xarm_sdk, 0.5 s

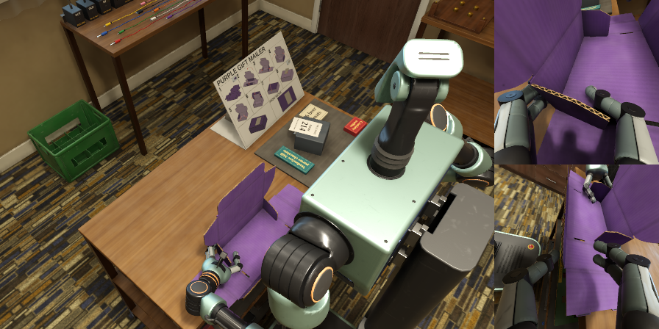R 250 -183 875, 30 79 -53, 87 0 49, 50, tips 0 -34 146, 12 33 147, -12 33 147. L 376 90 839, 29 -84 -45, -95 -20 -25, 42, tips 0 21 142, 12 -39 146, -12 -36 147. Base. Camera -63 524 2010, 41 -49 -77, -77 -64 0
right.set_servo_cartesian([250.1, -182.8, 875.2, 137.0, -43.7, 122.6])
right.set_gripper_position(338)
right.move_thumb(0.0, -34.2, 145.5)
right.move_index(11.5, 33.0, 146.8)
right.move_middle(-11.5, 32.8, 146.8)
left.set_servo_cartesian([376.4, 89.6, 839.2, -151.6, -59.0, -103.1])
left.set_gripper_position(280)
left.move_thumb(0.0, 21.4, 142.2)
left.move_index(11.5, -38.5, 146.3)
left.move_middle(-11.5, -35.8, 146.8)
base.move(0.0, 0.0, 0.0)

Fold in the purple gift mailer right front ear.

right.set_servo_cartesian([304.6, -135.2, 895.2, 127.5, -43.5, 140.0])
right.move_thumb(0.0, -34.5, 145.6)
right.move_index(11.5, 32.6, 146.7)
right.move_middle(-11.5, 33.5, 146.7)
left.set_servo_cartesian([373.6, 89.8, 826.0, -152.7, -58.0, -102.1])
left.set_gripper_position(182)
left.move_thumb(0.0, 20.7, 142.9)
left.move_index(11.5, -31.1, 145.6)
left.move_middle(-11.5, -21.4, 144.6)
